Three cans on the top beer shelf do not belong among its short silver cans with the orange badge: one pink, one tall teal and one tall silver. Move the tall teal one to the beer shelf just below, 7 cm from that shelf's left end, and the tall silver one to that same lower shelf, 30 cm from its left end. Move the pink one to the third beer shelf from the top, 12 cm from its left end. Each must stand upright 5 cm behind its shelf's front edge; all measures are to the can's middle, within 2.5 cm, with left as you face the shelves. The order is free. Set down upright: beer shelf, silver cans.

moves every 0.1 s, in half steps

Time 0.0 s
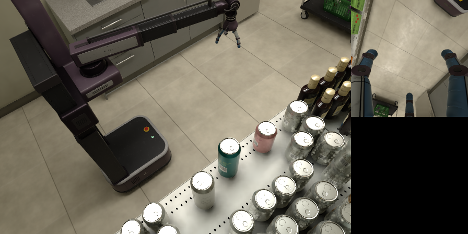C554 R551778586500600500442500582142t500418647i571541647m429541647e527716577

hold
R500496500
R500486500e500486500
R500472500e500472500
R500456500e500458500
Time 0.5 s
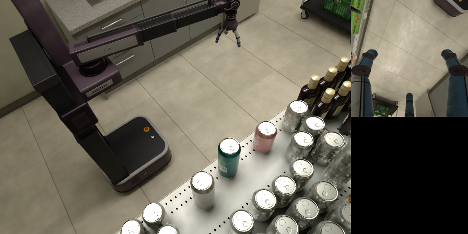C554 R551775586500600500442500582142t500418647i571541647m429541647e527715577

R500440500e500446500
R500426500e500440500
R500422500e500438500
R500424500e500436500
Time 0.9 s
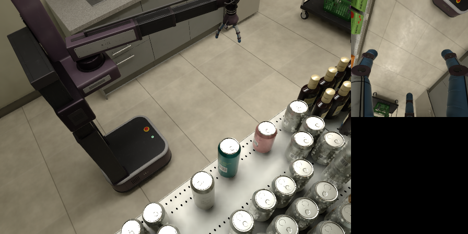C554 R550766586500600500442500582142t500418647i571541647m429541647e527706577

R500422500e500436500
R500424500e500436500
R500424500e500436500
R500424500e500436500
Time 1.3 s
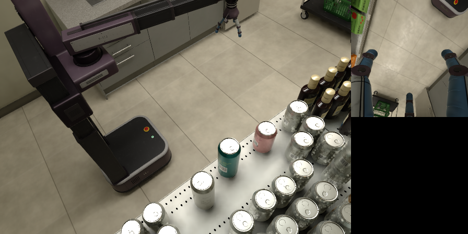C554 R550756586500600500442500582142t500418647i571541647m429541647e527696577

R500422500e500436500
R500424500e500436500
R500424500e500436500
R500428500e500436500
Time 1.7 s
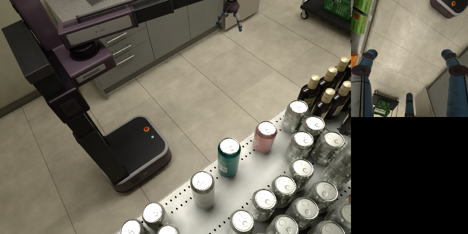C554 R550746586500600500442500582142t500418647i571541647m429541647e527686577

R500440500e500440500
R500456500e500456500
hold
hold
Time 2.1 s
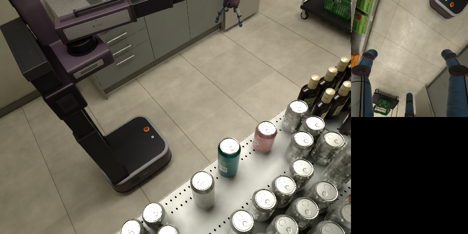C554 R550739586500600500442500582142t500418647i571541647m429541647e527678577

hold
hold
R500500484498500498500t500502500i498499500m502499500
R499500464496502498500t500508500i493496500m507496500
R497498432494504496500t500508501i496497501m504497501
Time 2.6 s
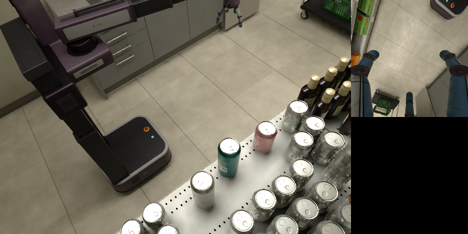C554 R550739583501600499443501582137t500424647i566538647m434538647e526678576

R495498404490506494500t500515504i481489505m519489505
R496498378488506490500t500501499i498499499m502499499
R494498362486506490500t500499498
R494498352484508488500i505503497m495503497
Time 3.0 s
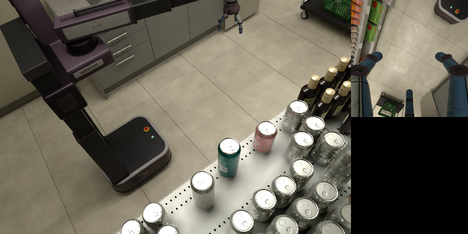C554 R550739565505600493446509583126t500428647i561535647m439535647e523678564

R494496350484508488500t500507501i490495501m510495501
R492494350484508488500t500522502i471483501m529483501
R492492348484508488500t500499500i502501499m498501499
R490490348484508488500
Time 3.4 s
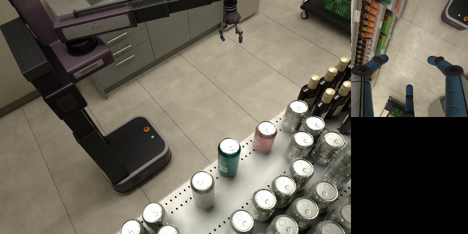C554 R549738541511598485450519585104t500436648i550529649m450529649e518678548

R488490348484508488500
R488490348484508488500t500496499
R486488350484508488500
R484488350484508486500
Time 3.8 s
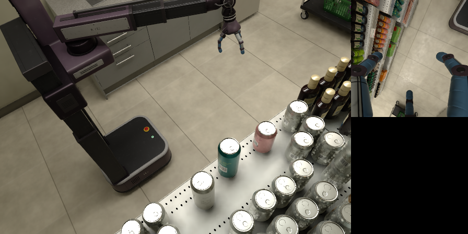C554 R547737518516596476455529585126t500429647i561535647m439535647e512678532

R480486350484508486500
R478484350484508486500
R474482352482508486500
R472482352482508486500
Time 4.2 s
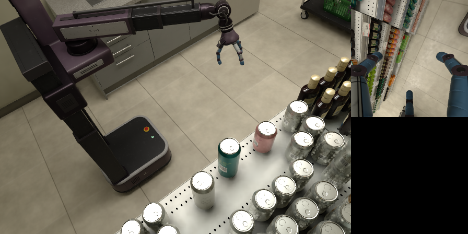C554 R544735497522593469461537584126t500429647i561535647m439535647e506678516

R470480354482508486500
R466478353484508484500
R462478353482508484500
R458476355482508484500
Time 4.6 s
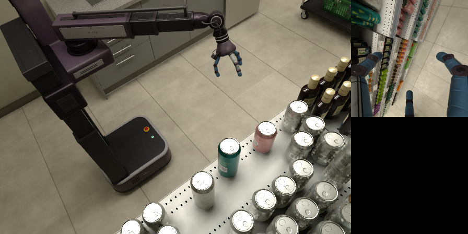C554 R538731471528587459468549581126t500429647i561535647m439535647e497678501

R456474355482508484500
R454472357482510482500
R452470359482510482500
R448468361482510482500
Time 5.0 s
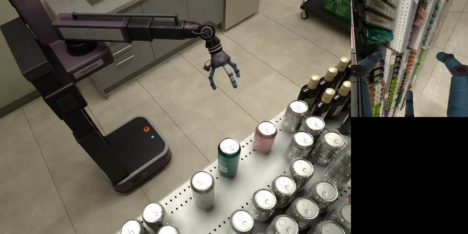C554 R531727449533580450477558578126t500429647i561535647m439535647e487678487

R444468363482508482500
R440464363482508482500
R438462365482508480500
R436460367480508480500
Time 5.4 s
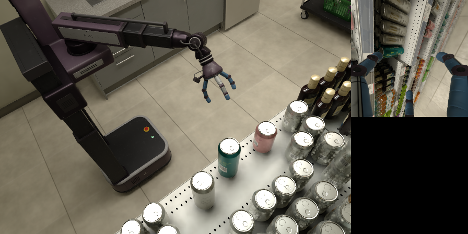C554 R522721428539571442487567573126t500429647i561535647m439535647e476678474

R432460371480508480500
R428458373480508480500
R424456375480508478500
R422454377478508478500
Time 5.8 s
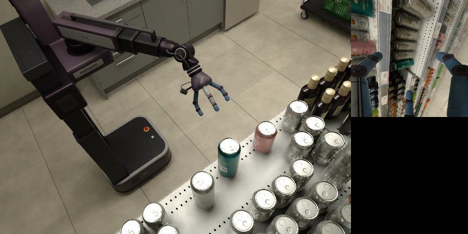C554 R511715408543561434497575566126t500429647i561535647m439535647e464677462

R420452381478508478500
R416450383478508478500
R414448385480508476500
R410444389480508476500
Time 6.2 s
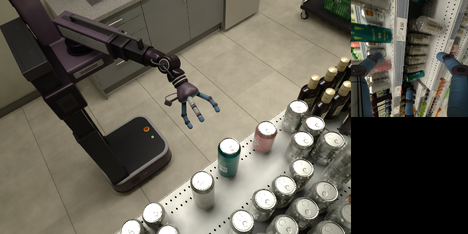C554 R498707390547548426509581558126t500429647i561535647m439535647e450678451

R410442391480506476500
R406440397478506476500
R406438399478506476500
R408440397478506474500
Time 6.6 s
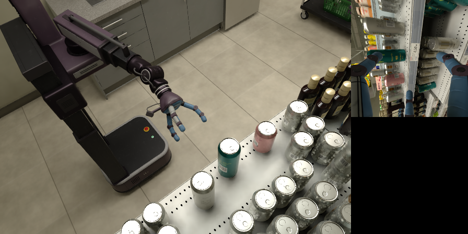C554 R486699376550535421520585550126t500429647i561535647m439535647e436677441

R414442393480506474500
R432446383480504476500
R454450377484504480500
R482460374486504486500
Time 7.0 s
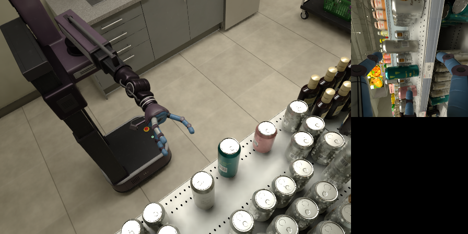C554 R474690356552519417533586540126t500429647i561535647m439535647e426678429

R506470378490502490500
R526480386494502494500
R538488397
R543494409
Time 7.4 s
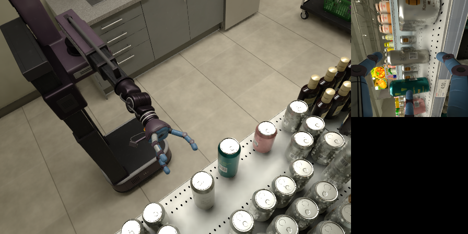C554 R477687339551514415536586537126t500429647i561535647m439535647e430678413

R545496421
R539498435
R533498446
R523500464
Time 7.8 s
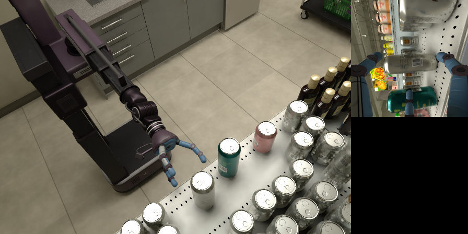C554 R483686328551514415536586536126t500429647i561535646m439535647e436677402

R512500478
R506500490
hold
hold
hold
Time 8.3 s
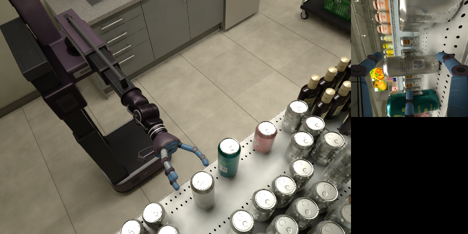C554 R484686326551514415536586536126t500429647i561535646m439535647e438677399

R506500490
R510500480
R519500466
R525500456
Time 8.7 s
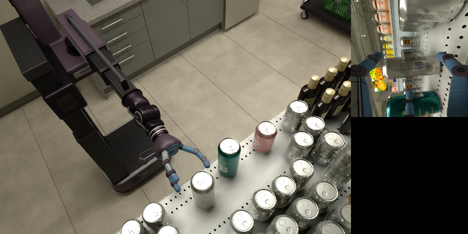C554 R485686324551514415536586537126t500429647i561535647m439535647e439677397

R529498450
R529498450
R527498454
R523500462
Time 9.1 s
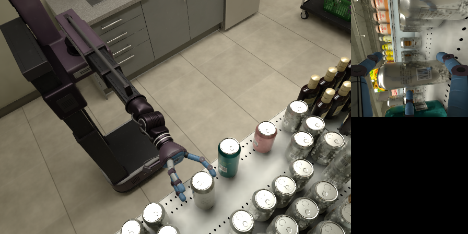C554 R489686317551514415536586536126t500429647i561535647m439535647e443677389

R516500476
hold
hold
Rt500504500i497498500m503498500
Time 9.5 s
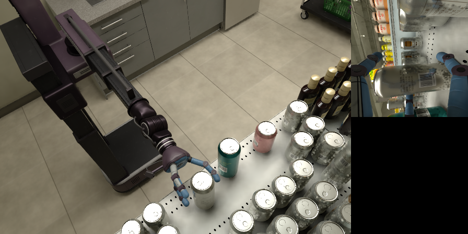C554 R491686314551514415536586536126t500429647i561535647m439535647e445677386

Rt500510500i492496500m508496500
Rt500512500i489494500m511494500
Rt500509500i489494500m511494500
Rt500505500i489494500m511494500
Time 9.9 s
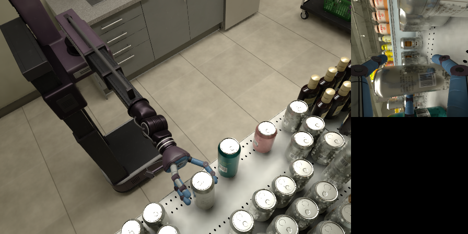C554 R491686314551514415536586536103t500441647i551530646m448530646e446677386

Rt500503500i489494500m500499500
Rt500505500i489494500m498501500
R498500498t500507500i490494500
Rt500509500i490494500
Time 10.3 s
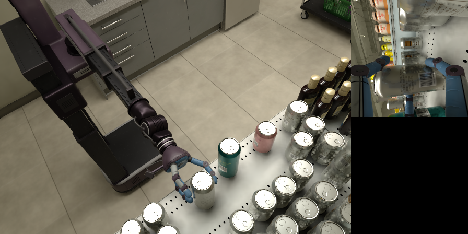C554 R491686314551514415536586536090t500446647i538523646m448530646e446677386

Rt500508500i496497500
Rt500509500i496497500
Rt500511500i497498500
Rt500501499i497498499m504498500
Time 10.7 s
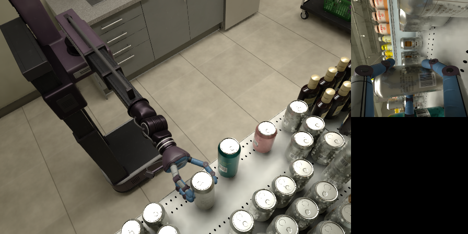C554 R491686313551514415536586536078t500458647i533519647m447530646e445677386

Rt500504498i490494497m513492500
Rt500510497i482490494m523487499
Rt500516496i477488491m529484497
R500498500
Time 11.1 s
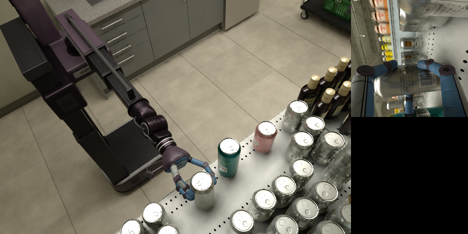C554 R491686314551514415536586537065t500464645i526509644m450529646e446677386

R500494500498500498500i483496494m528484496
R500492502496500498500i487501496m529483495
R498488502494500496500
R498486504494500496500m527481496
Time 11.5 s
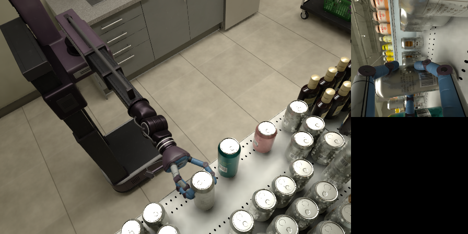C554 R491686314551513415537586536061t500467645i523507642m451531646e445678386

R498484504494500496500i486502496m527479496
R498486504494500496500t500507498i485502496m526477495
R498486504494500496500
R498486502i485503496m525477496
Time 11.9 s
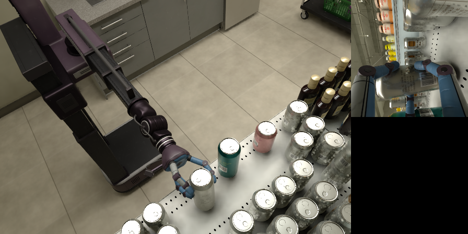C554 R491684314551510415538586533061t500467644i523507643m451531646e445677387

R498488502496500496500m524478496
R498488502496500496500i484504496m524478496
R498490502
R498492502496500498500
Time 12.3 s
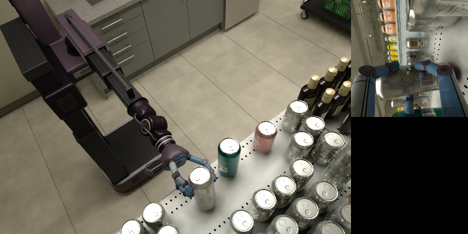C554 R491682314552507415540586531061t500467644i522508643m450530647e445677387

R498494502
R498496502498500498500i487497494m528483496
hold
hold
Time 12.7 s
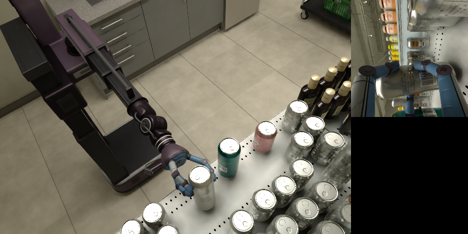C554 R491682314552506415540587530060t500467644i523506642m451532646e445677387

Ri486501495m526480496
Ri486502496m524479496
R498498504m524478496
R490498514i485503496
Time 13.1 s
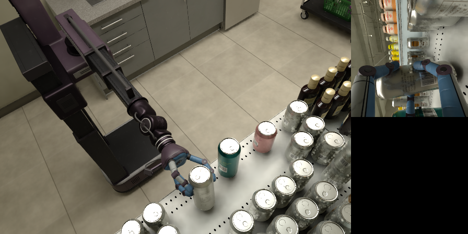C554 R491681314552506415540586531060t500467644i523505642m452532646e445677387

R482498530m524478496
R465498555m524478496
R451498579
R436498603i486503496m524478496
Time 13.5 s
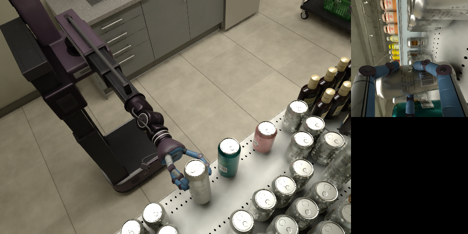C554 R487681321552506415540587530060t500467644i522505642m451531647e441677394

R428498617i486504496m524477496
R424498625t500508498
R428498629
R446500633500496500500
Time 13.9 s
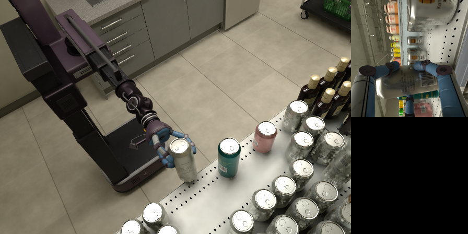C554 R476681339552506415540586530060t500467645i522506642m450530647e430677412

R472500638500494500500
R510500636500490500500
R544498631500488498500
R574498621500486498500
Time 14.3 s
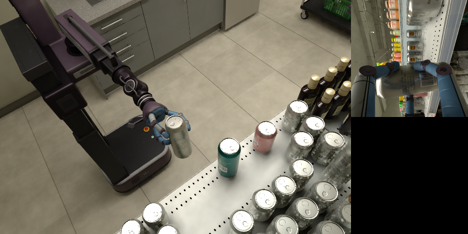C554 R475681360555506417539587532060t500467645i522506642m450530647e425677430

R590498611500484498500i486505496m524477496
R594500601500484498500
R589500591500484500500
R573500573500486500500i488498495m529483496
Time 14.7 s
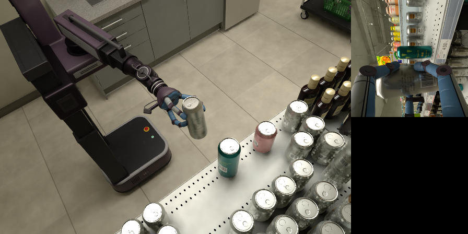C554 R490681376562506421536586535060t500468645i521507642m449530647e433677442

R555498557
R533498535500494498500
Ri487500495m526480496
Rm524478496
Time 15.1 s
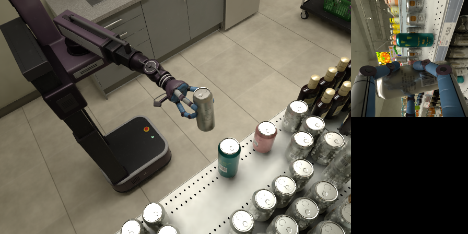C554 R497681383565506424535586536059t500468645i522505642m452533647e438677446

R500500502500498500500i486502495
Ri486502496
hold
Rm524478496
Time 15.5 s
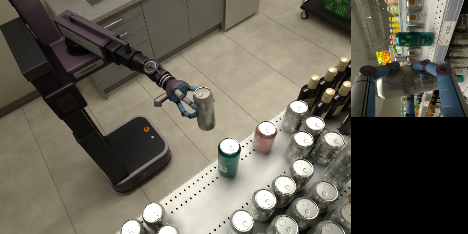C554 R497681383565506425534587537059t500468645i522505642m451532647e438677446

hold
Ri486502496m524477496
R500502500e500506500
R500510500i486503496e500514500
R500522500e500526500
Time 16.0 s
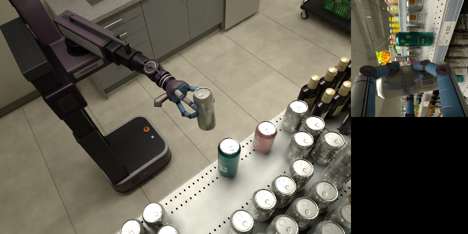C554 R497682383565506425534587537059t500468645i522505642m451531647e438678446

R500534502e500538500
R498546502e500546500
R498556502e500554500
R498568500e500560500
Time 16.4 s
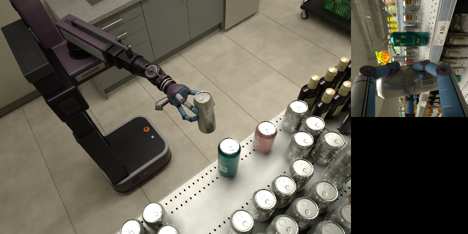C554 R497688383565506425534587537059t500468645i522505642m451531647e438684446

R498572500e500562500
R500572500i486504496m524477496e500564500
R500570500e500564500
R500566500e500564500
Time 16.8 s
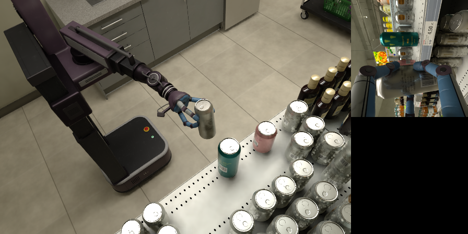C554 R497699383565508425533586538059t500468645i521506642m450531647e438694446

R500568502e500564500
R498568502e500564500
R498568502e500564500
R498568500e500564500
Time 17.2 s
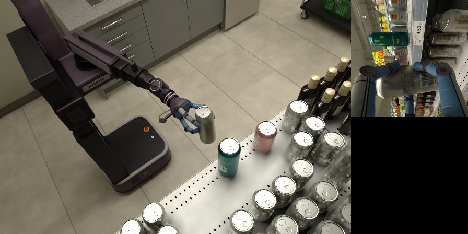C554 R497709383565508425533586538059t500468645i521506642m450531647e438704446

R500566500e500564500
R500566500e500564500
R500566500e500564500
R500566502e500564500
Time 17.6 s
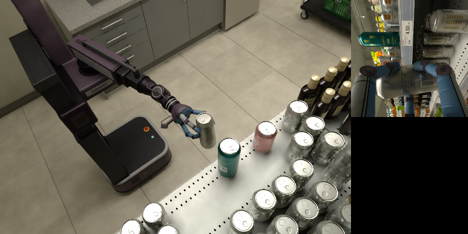C554 R497719383565508425533586538059t500468645i521506642m450531647e438714446

R500566500e500564500
R500568500e500564500
R498566500e500564500
R498566500e500564500
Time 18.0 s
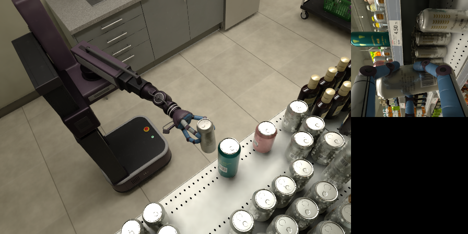C554 R497729383565508425533586538059t500468645i521506642m450531647e438724446

R498568502e500564500
R500566502e500564500
R500566502e500564500
R500566500i486504496m525476496e500564500
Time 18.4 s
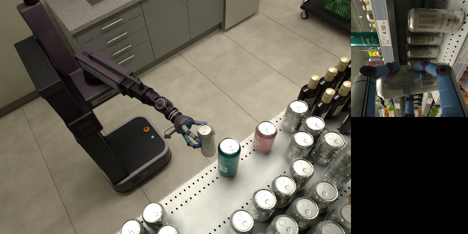C554 R497739383565508425533586538059t500468645i521506642m450531647e438734446

R500564500e500564500
R500558500e500564500
R498548500i489499496m529483496e500558500
R498536500e500544500
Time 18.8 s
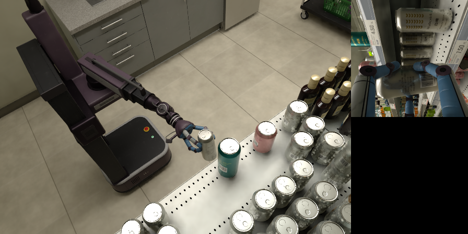C554 R497748383565507425534587537059t500468645i521506642m449530647e438744446

R498522500e500526500
Ri487501495m526480496
Ri486501495m524479496
Rm524478496
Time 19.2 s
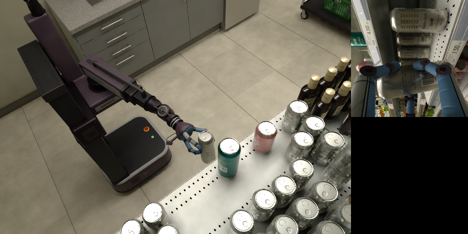C554 R497751383565506425534587537059t500468645i522505642m452533647e438747446

Ri486502495
hold
Rm524478496
hold
R504498496m524478496
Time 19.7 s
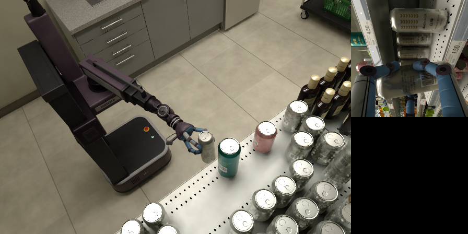C554 R497751383565506425534587537059t500468645i522505642m451532647e438747446

R514498484
R528498468m524478496
R545498451i486503496
R555498437m524477496
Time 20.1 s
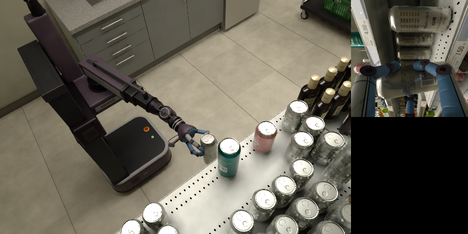C554 R500751380565506425534587537059t500468645i522505642m451531647e441747442

R561498431
R559498433
R557498437
R549500447
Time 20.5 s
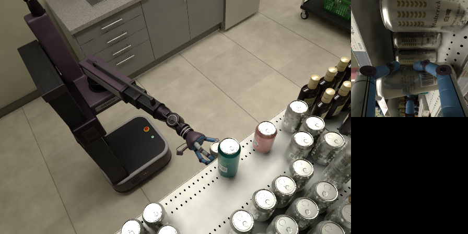C554 R509751369565506425534587537059t500468645i522505642m450531647e450747432

R539504457502500500500
R528508468504500502500
R518510478504500502500
R510512486506500502500
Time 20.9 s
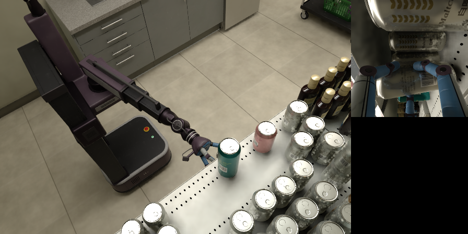C554 R515752363565508425533586538059t500468645i521505642m450531647e456747426

R506512492504500504500
R504512496504500504500
R504510496504500504500
R502510498504500502500
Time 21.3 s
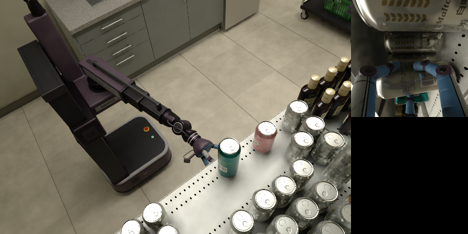C554 R516754362565511425531586540059t500468645i521505642m450531647e457747425

R502510498504500502500
R500508498504500502500
hold
hold
